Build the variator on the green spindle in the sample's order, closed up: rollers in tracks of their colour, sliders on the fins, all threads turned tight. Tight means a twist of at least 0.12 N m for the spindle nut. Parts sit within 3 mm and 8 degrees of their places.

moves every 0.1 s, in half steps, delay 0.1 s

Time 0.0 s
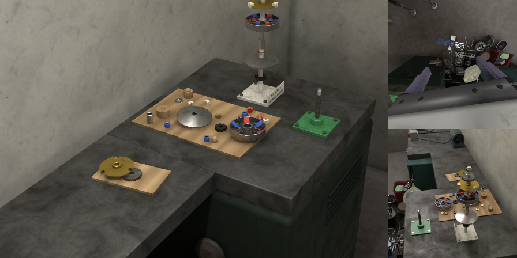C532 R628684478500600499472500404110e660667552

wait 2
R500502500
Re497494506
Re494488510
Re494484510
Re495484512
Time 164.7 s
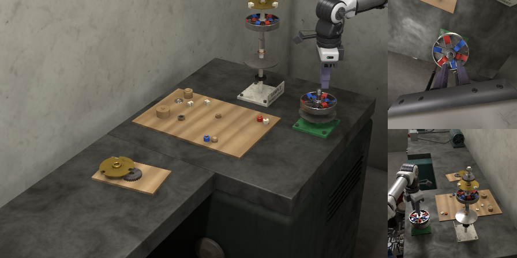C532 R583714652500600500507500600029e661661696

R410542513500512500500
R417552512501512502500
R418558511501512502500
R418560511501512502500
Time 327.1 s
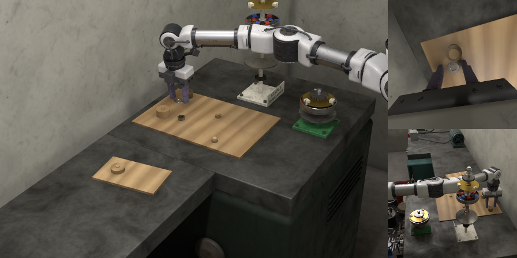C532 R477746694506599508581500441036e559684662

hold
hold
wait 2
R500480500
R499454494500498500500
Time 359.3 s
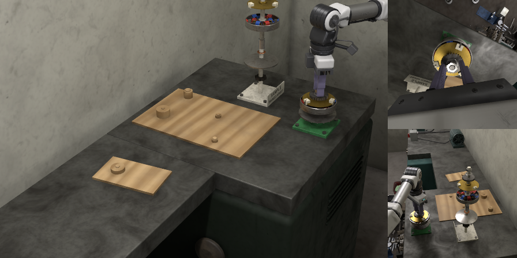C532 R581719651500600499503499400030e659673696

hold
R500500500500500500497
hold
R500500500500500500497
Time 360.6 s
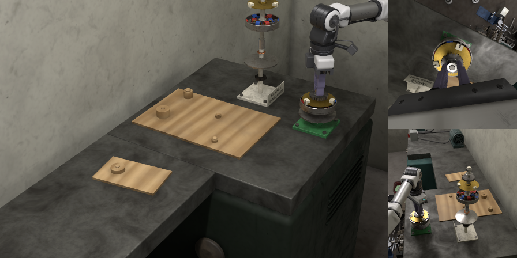C532 R581719651500600499503499400022e659673696

R500500500501606502500
R500500500501606502500e511452487
R499500498500606500500
R499500498500606500500
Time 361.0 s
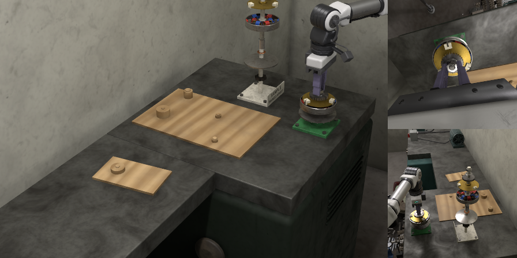C532 R581719651500600500436500423022e661665694

R499500498501606502500
R498500497501606502500e502474492
R498500497499606503500e500490496
R496500498499606503500e498504501
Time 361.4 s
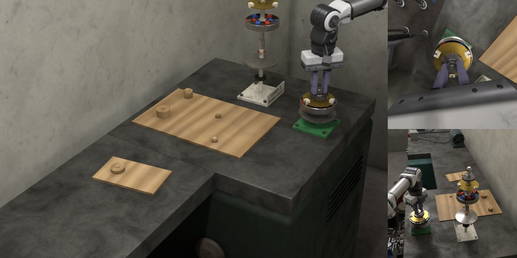C532 R582719651500600501400500492022e663657691

R496500498499608503500e498504501
R496500498499608503500e497506502
R494500497499606503500e497502502
R494500497499606503500e499494498
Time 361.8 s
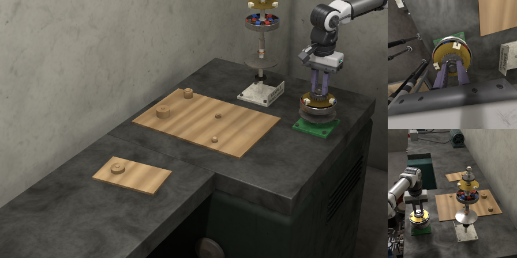C532 R582720651501600500426500567022e663657691

R495498499502606503500e498502501
R493498500502606503500e498502501
R493498500500606504500e496506500
R493498500500606504500e498504501
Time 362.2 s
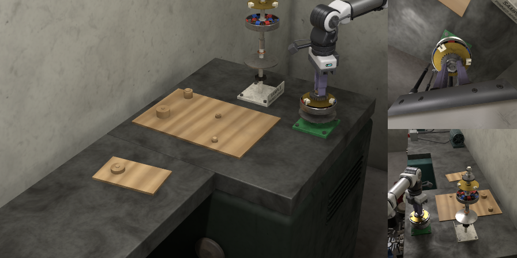C532 R582720651501600500496500600022e662657691

R493498500502606503500e498506504
R494498501502608503500
R494498501502608503500e500500500
R494498501501606502500e498502501
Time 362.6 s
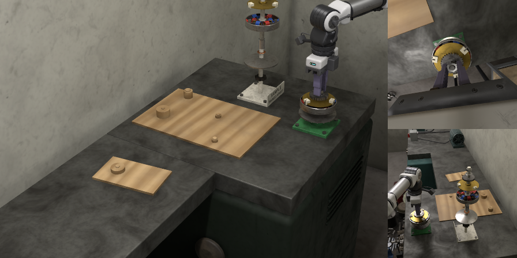C532 R582720651501600500561499579022e662656691

R495498503501606502500e498510504
R495498503502606503500e500498500
R495498503502606503500e500498500
R497498502501600502500e500500500
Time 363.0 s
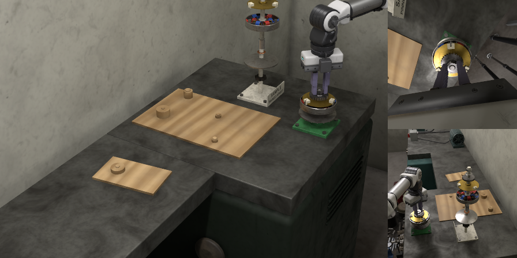C532 R582720651501600500600499501022e662657691

R497498502501562502500
R497498502501522502500
hold
hold
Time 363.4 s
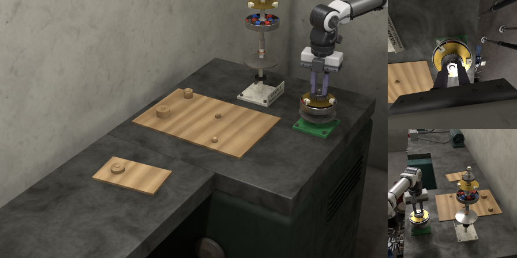C532 R582720651500600499589499455022e662657691

R500500500500500500500
hold
hold
hold
R500500500500500500510
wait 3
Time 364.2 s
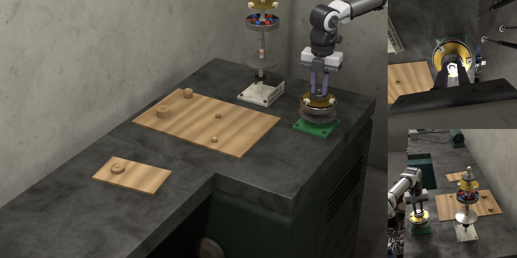C532 R582720651501600499589499454022e662657691

hold
hold
R500500500500496500500
R498500501500462500500
R498498504500420500500
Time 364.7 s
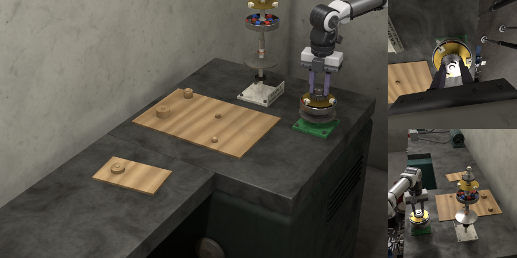C532 R582720651501600499589499455032e662657691

R499498503500398500500
R500498500500394500500
R500500500502394499500
R498500501502394499500e489546513
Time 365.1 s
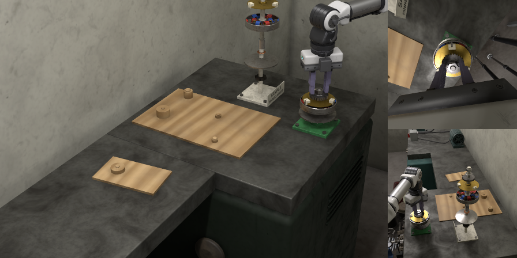C532 R581719651500600500598500522032e661664693

R500500500500394500500
R500502500499392498500
R500500500500392500500e500504500
R500500500500394500500
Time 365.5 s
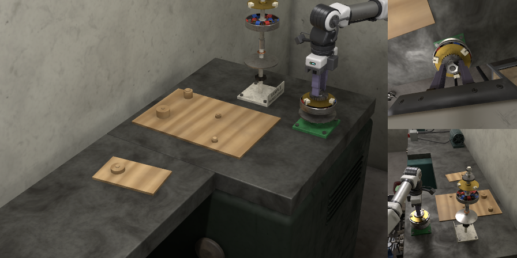C532 R581719651500600500560500580032e659674696

R500500500502394499500e500498500
R500500500499392498500e502494499
R500500500499392498500
R500500500500394500500e502498499
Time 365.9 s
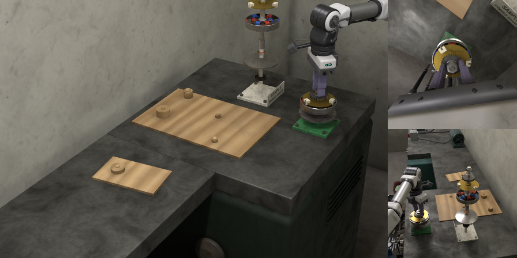C532 R581719651500600500474500597032e659673695

R500500500500394500500e503492498
R500500500502394499500
R500500500499392498500e500498500
R500500500499392498500
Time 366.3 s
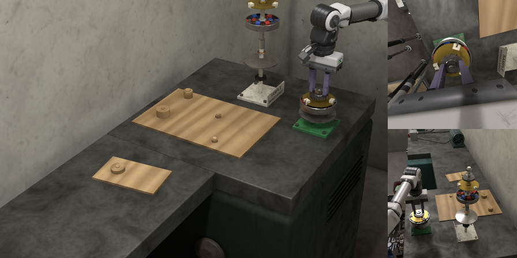C532 R581719651500600500418500557032e659674696

R500500500500394500500e500504500
R500500500500394500500e501494497
R500500500502394499500
R500500500501392497500e498498501
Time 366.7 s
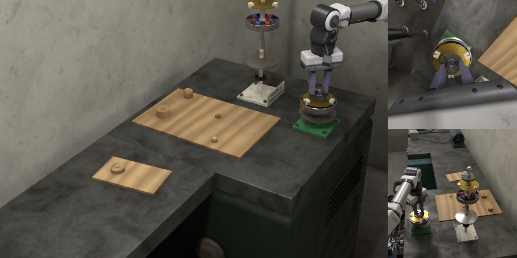C532 R581719651499600500404499471032e659673696

R500500500499392498500e502494499
R500500500499394498500
R500500500500394500500e502496499
R500500500500396500500
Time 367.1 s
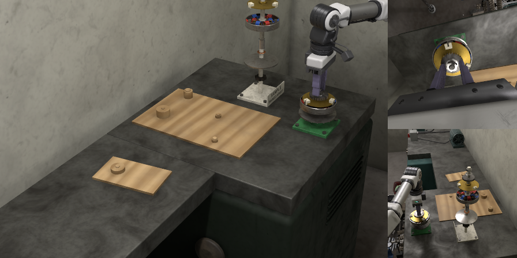C532 R581719651500600500455500411032e659675696

R502500499500428500500e497504499
R500502500500470500500
hold
hold
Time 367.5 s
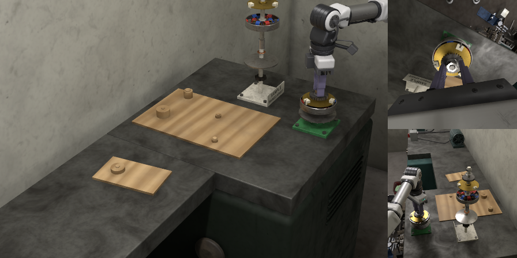C532 R581720651500600500506500400032e659675696

R500500500500502500497
hold
hold
hold
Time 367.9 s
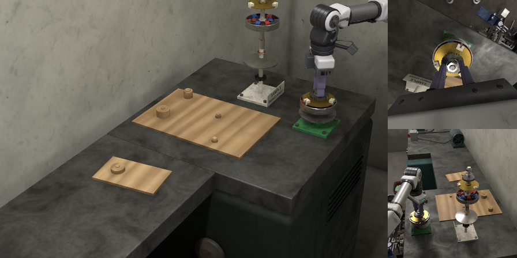C532 R581720651500600500506500400031e659675696

R500500500500500500497
hold
R500500500500500500497
hold
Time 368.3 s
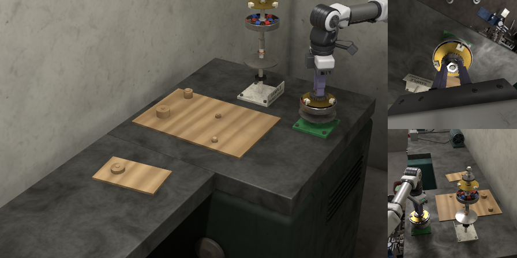C532 R581720651500600500506500400023e659675696

R500500500500500500497
hold
R500500500500500500497
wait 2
R500500500500544500500
R500500500500590500497
R500500500500606500500
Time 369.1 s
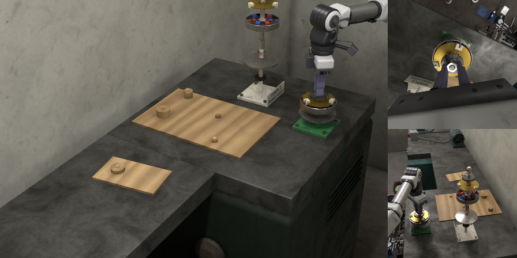C532 R581720651500600500493500400022e659673696

R500500500500606500500
R499500498501606502500
R499500498501606502500
R499500498501606502500
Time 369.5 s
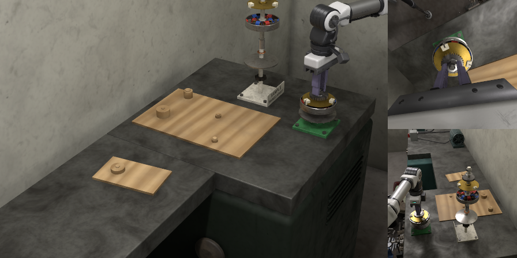C532 R581720651500600500423500436022e661665694

R499500498498608501500e509452483
R496500498499608503500e503480494
R496500498501606502500e499492498
R496500498499606503500e500500500
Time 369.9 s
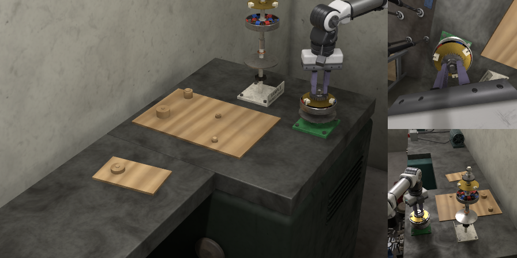C532 R582720651500600500401500511022e663657691

R496500498499608503500e500500500
R495500499501606502500e498506504
R495500499501606502500e498502501
R495500499500608504500e501496497
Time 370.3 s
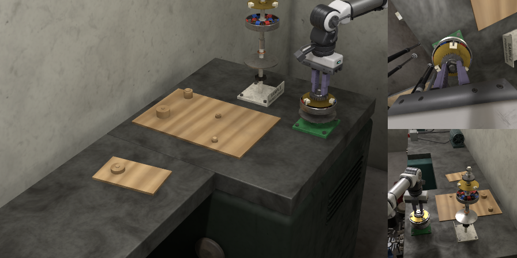C532 R582720651501600500439500579022e662657691

R495500499500608504500e500500500
R493500500502606503500e497496499
R493500500501606502500e498506504
R494500501501606502500e498502501
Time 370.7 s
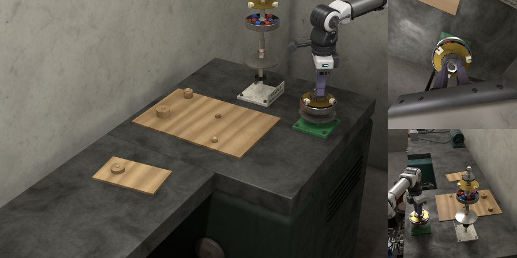C532 R582720651501600500514500599022e662656691

R494500501502606503500e499506503
R494500501502608503500e499496498
R494498501501608502500e498502501
R494498501501608502500e497498499
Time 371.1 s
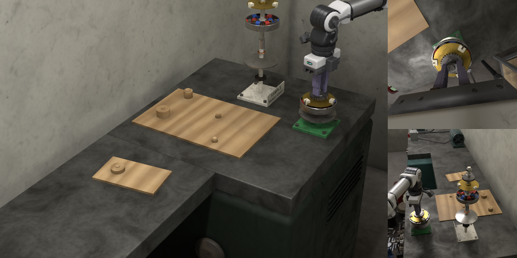C532 R582720651501600500581499558022e662657691

R495498503502606503500e499508503
R497498502502606503500e502498499
R497498502501600502500
R497498502501562502500
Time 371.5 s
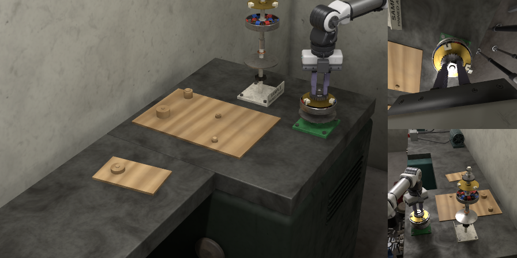C532 R582720651501600500598499482022e662657691

R497498502501522502500
hold
hold
R500500500500500500500
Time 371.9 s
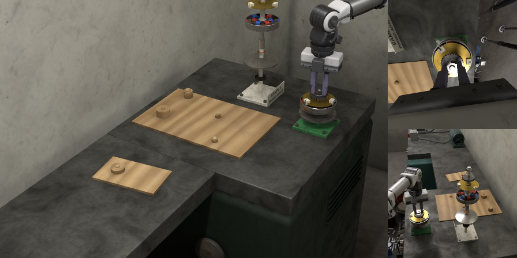C532 R582720651501600499589499455022e663654690

hold
hold
hold
R500500500500500500511
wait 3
R500500500500496500500
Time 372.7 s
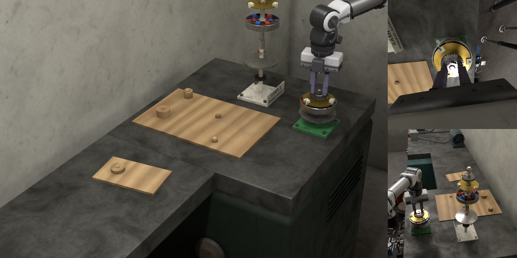C532 R582720651501600499589499455032e663654690

R498500501501462502500
R497498502501420502500
R499498503502398499500
R501500502501394497500
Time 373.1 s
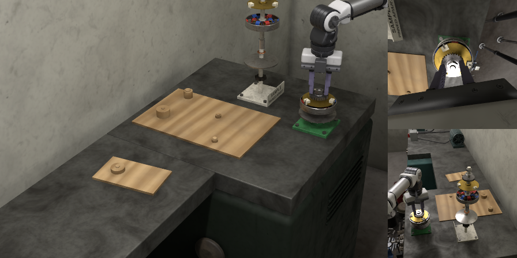C532 R581720651500600500599500483033e662657691

R500500500499394498500
R499500498500394500500e489548513
R500500500500394500500
R500500500500394500500
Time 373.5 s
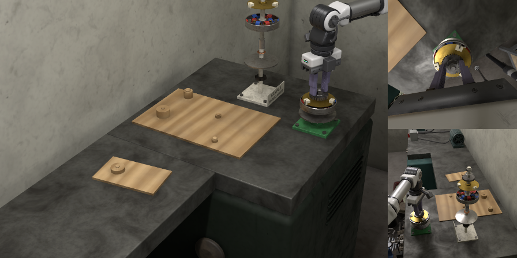C532 R581720651500600500581500559033e660666694

R500500500500392500500
R500502500502392499500e494510501
R500502500501394497500e496500500
R500500500499394498500
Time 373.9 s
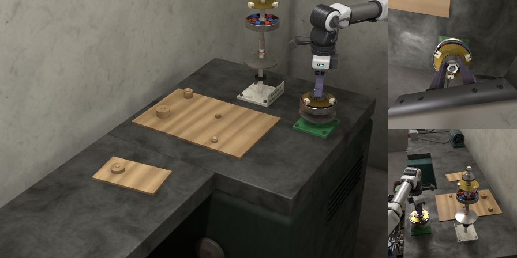C532 R581720651500600500513500599033e659673695

R500500500500392500500e503494498
R500500500500392500500
R500498500499394498500e501504502
R498500501499394498500e503498501
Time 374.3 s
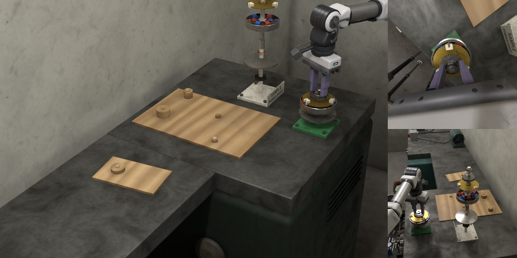C532 R581720651500600500438499578033e659673696

R500500500502394499500
R502500499500392500500e502498499
R500500500499392498500e502494499
R501500502500394500500
